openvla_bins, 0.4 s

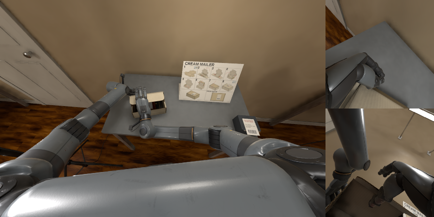R -137 -71 664, -16 -55 82, -7 -82 -57, 82, tips 17 1 126, 28 97 126, 6 102 125, -17 98 121. L -204 -139 867, 80 9 60, 59 11 -80, 0, tips 16 -40 123, 24 -52 124, 6 -50 124, -13 -51 121. Base. Head -6 58. Camera 1524, 0 -53 -85

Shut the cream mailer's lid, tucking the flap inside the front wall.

132 138 104 111 130 127 189 128 131 129 128 126 128 128 126 128 128 127 128 128 128 128 128 128 128 0 129 128 128 128 128 128 128 128 128 128 128 128 128 128 128 128 128
